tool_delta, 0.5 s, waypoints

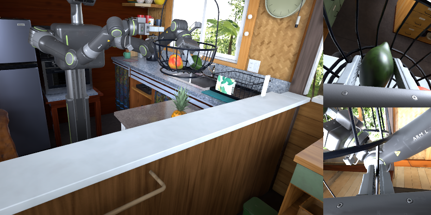R -1 49 1054, 93 0 36, -36 0 93, 7. L 163 175 959, 37 67 -64, -73 -22 -65, 55. Camera 1527, 2 39 92, 100 -6 0

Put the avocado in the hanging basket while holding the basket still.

R503496500500500499498 L496499508500498499517
